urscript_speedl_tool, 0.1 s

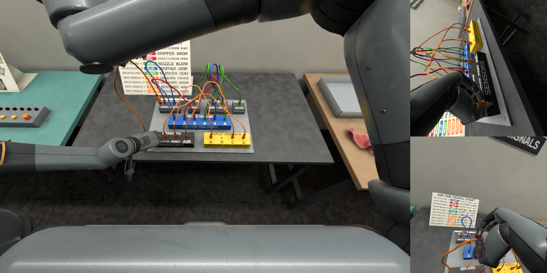R -209 258 413, -31 94 16, 43 -1 90, 0, tips 17 37 107, 24 51 109, 6 45 63, -14 42 56. L -246 636 376, -28 82 50, -89 -2 -46, 13, tips 16 -31 123, 25 -61 124, 6 -59 125, -14 -59 121. Base. Head 0 57. Camera 714, 0 84 54, 100 0 0

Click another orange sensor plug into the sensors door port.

speedl(in_tool([0.000, 0.000, 0.000, 0.00, 0.00, 0.00]), a=5) # right
rq_move(255) # right
set_thumb([0.000, 0.000, 0.000]) # right
set_index([0.000, 0.000, 0.000]) # right
set_middle([0.000, 0.000, 0.000]) # right
set_ring([0.000, 0.000, 0.000]) # right
speedl(in_tool([0.000, 0.000, 0.000, 0.00, 0.00, 0.00]), a=5) # left
rq_move(238) # left
set_thumb([0.001, -0.022, 0.000]) # left
set_index([-0.001, 0.014, 0.000]) # left
set_middle([0.000, 0.016, 0.001]) # left
set_ring([0.001, 0.017, 0.000]) # left
set_base([0.000, 0.000, 0.00])
set_head([0.00, 0.00])
